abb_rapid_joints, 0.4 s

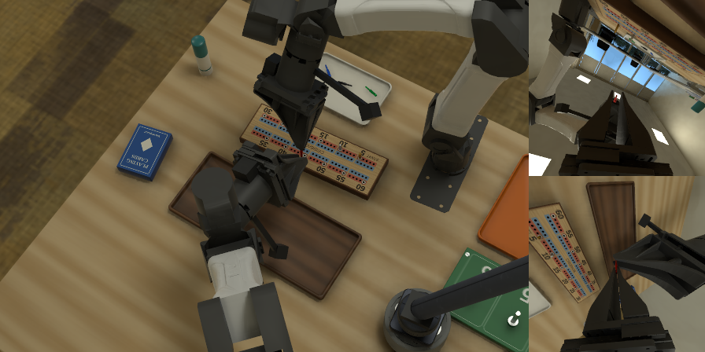R joints 12 -12 115 63 60 20, 263 -156 927, 10 53 -84, 4 84 53, 3. L joints 49 16 126 -40 40 9, 260 -132 903, -16 -98 -13, 94 -11 -31, 13. Camera -51 372 2055, 27 -36 -89, -89 -45 -9
T_ROB_R: MoveAbsJ [12.3,-11.9,115.2,62.8,60.3,19.9], vmax, fine, tool0;
T_ROB_R: g_MoveTo 3.2;
T_ROB_L: MoveAbsJ [48.8,16.1,126.1,-40.3,40.2,9.2], vmax, fine, tool0;
T_ROB_L: g_MoveTo 13.2;

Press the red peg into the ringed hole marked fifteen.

T_ROB_R: MoveAbsJ [11.4,-13.6,117.9,62.9,68.8,10.5], vmax, fine, tool0;
T_ROB_R: g_MoveTo 0.0;
